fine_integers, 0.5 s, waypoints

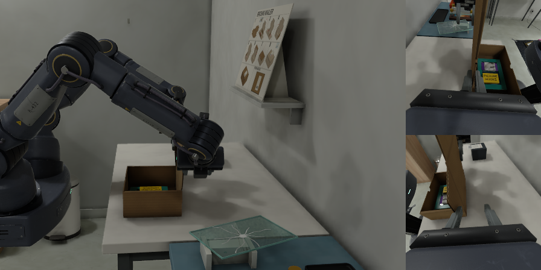R 547 -171 150, 3 82 -57, 100 -3 0, 52. L 507 86 151, -2 -82 -57, -100 3 -1, 6. Base. Camera 427 -1270 496, 12 97 -22, 99 -11 3
54670,-17119,14965,-16693,-16245,-8754,5180,50667,8624,15079,16145,-16607,8525,603,0,0,0

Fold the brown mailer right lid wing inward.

49930,-14563,14965,-16652,-16272,-8733,5185,50656,8674,15088,16178,-16599,8482,48,32,25,2
